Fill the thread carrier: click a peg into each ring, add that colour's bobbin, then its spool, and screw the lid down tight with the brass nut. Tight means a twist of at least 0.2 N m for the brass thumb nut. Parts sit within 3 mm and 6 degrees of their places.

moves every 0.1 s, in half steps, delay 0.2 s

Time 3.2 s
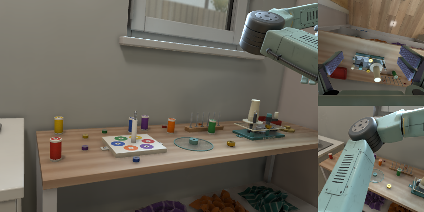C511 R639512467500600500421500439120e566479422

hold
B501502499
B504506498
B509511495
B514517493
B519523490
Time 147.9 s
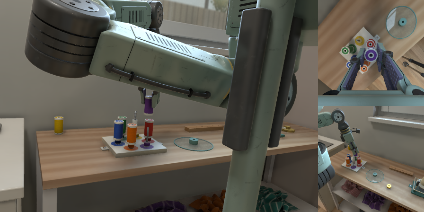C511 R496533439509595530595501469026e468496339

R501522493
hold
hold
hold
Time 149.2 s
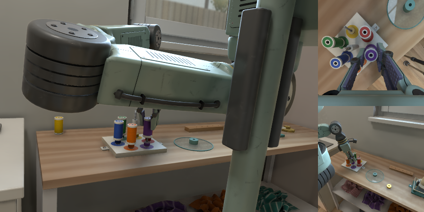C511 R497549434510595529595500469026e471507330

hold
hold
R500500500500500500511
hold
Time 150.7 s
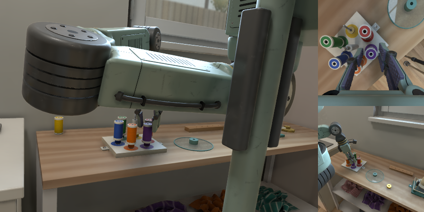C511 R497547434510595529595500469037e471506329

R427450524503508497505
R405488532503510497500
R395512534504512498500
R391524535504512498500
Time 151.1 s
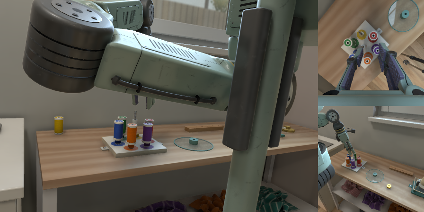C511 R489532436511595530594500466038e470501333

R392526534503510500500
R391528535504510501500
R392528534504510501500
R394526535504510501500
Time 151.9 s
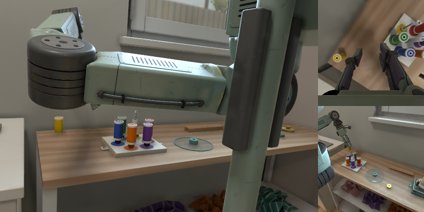C511 R446540450519593532588499452042e463510349

R407526531504508501500
R432528521
R463530513502502501500
R486522504
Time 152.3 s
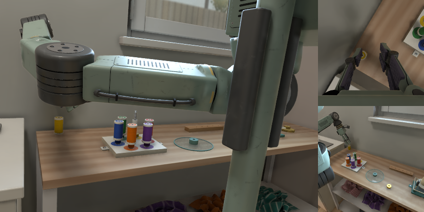C511 R425545457523591534584499446042e460512363

hold
hold
hold
R503512500
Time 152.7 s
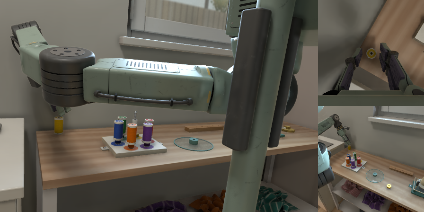C511 R420549458523591534584500445042e459513367

R503524500
R503538500
R500540500
R500536500
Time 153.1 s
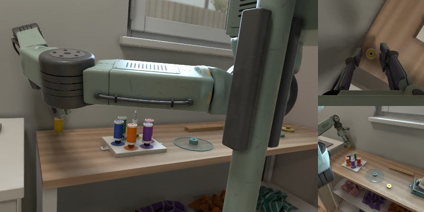C511 R421551458522591534584500445042e459514366

R500526500
R500514500
hold
hold
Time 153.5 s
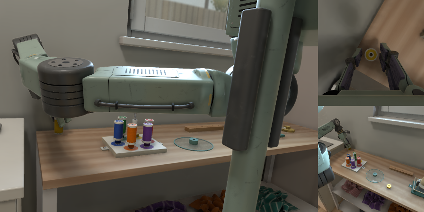C511 R421558458523591534584500445042e460518365

R500498500499500502480
hold
hold
hold
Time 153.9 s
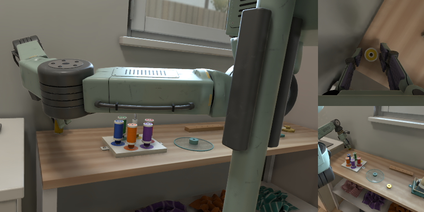C511 R421559458522591534584500445041e460518365

hold
hold
hold
hold
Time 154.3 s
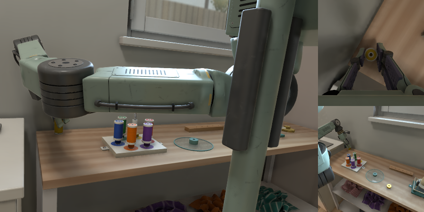C511 R421559458522592534584500445026e460518365

R500490500
R507476501
R536466504500490500500
R573462507497480500500
R600462509497472500500
R607464510497470500500
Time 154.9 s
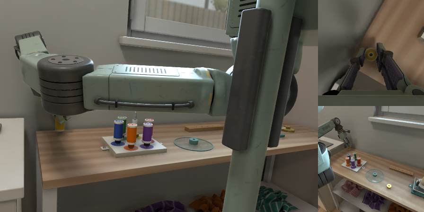C511 R423555459521592534585500447026e460516364

R612468511498468499500
R610470510498468499500
R611468508501466498500
R614468502501466498500
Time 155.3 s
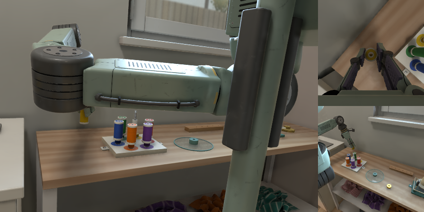C511 R444548461512592536594501466026e461513354

R611468493501466498500
R609468483501466498500
R603468472504468498500
R594474464504470498500
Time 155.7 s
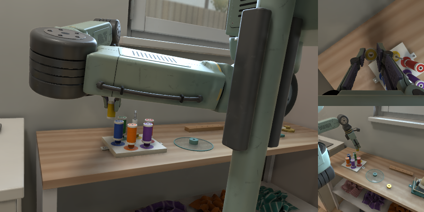C511 R467541461503592538599501490026e463505350

R563494470503480497500
R533510480500490497500
R512514492500496497500
hold
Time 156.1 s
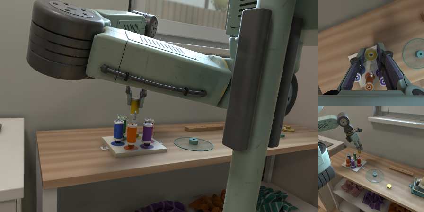C511 R485537455495591541600501510026e465498344

hold
hold
R497508500
R497518500
R500528500e497520500
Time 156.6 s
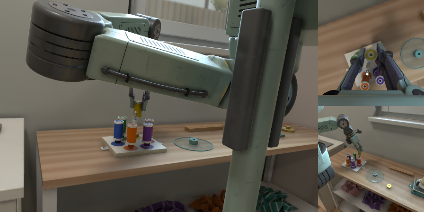C511 R487539454496591541599500512026e466499343

R500534500
R500542500
R500548500
R500540500
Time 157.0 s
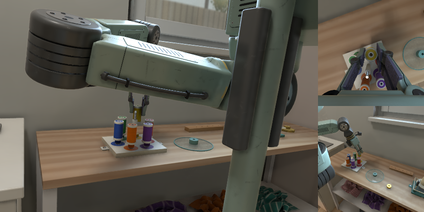C511 R487544454496591541599500511026e465502343

R500526500
R500512500
hold
hold
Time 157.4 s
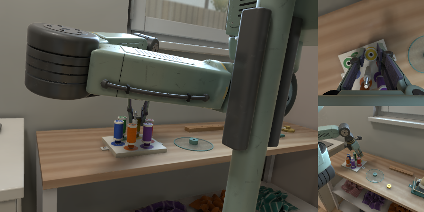C511 R487551454496591541599500511026e465506343

R500502500499500502511
hold
hold
hold
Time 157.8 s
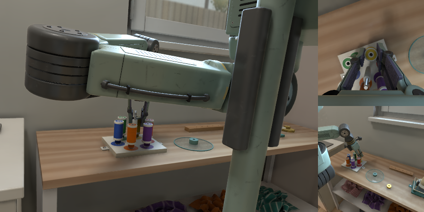C511 R487552454495591541599500512026e465506343

hold
hold
R500496500
R500478500
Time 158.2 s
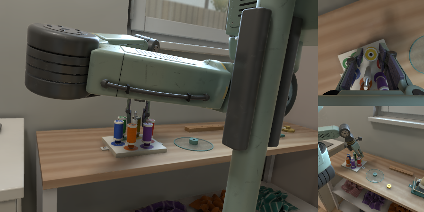C511 R487552454495591540599500512037e465506343

R500456500
R507430501497502500500
R521416503494506500500
R553438506489514504500
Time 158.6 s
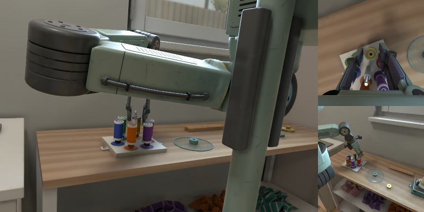C511 R487548454495591540599500511037e465504343

R583476508482520506507
R600510509476526506500
R600528509475528505500
R598540508476528503500
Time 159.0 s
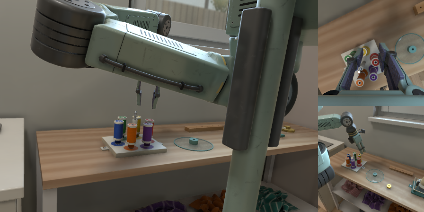C511 R496536455496594534600503503037e464493352

R598546508476528503500
R593550508477528502500
R590552509477528499500
R583552508480526499500
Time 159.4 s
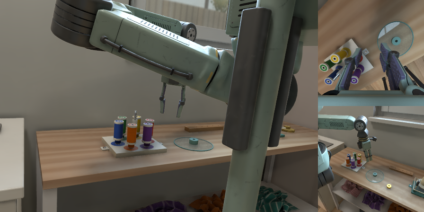C511 R517543457498598518598506482044e463485374

R573552507480524499500
R547544503487516500500
R523534501494508498500
R506520500
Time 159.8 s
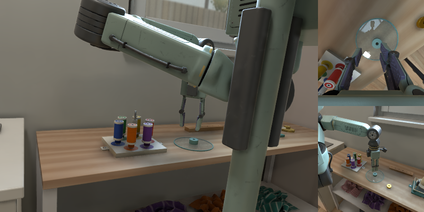C511 R534554458499600503593502464044e467485398

hold
R500500500
hold
hold
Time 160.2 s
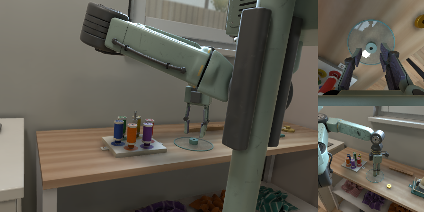C511 R537559459500600500592500461044e467487402

hold
R500516500
R502532501
R502538501
R500532500
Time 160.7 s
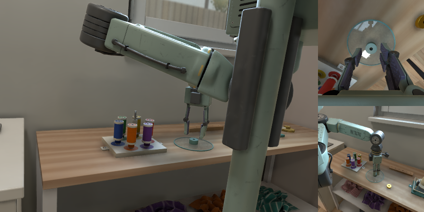C511 R537561459500600500592500461044e467488402

R498520499
hold
hold
R500500500500500500478
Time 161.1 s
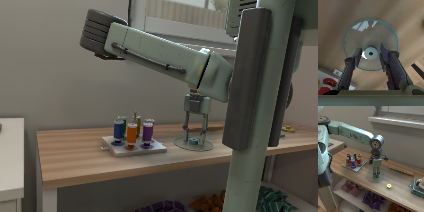C511 R537566459500600500592500461044e467490403

hold
hold
hold
hold
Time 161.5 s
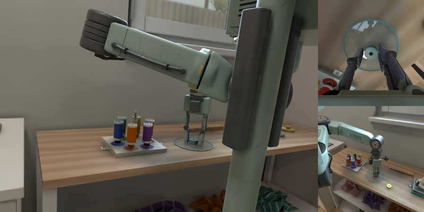C511 R537566459500600500592500461033e467490403

hold
hold
hold
R502486501
R499468502
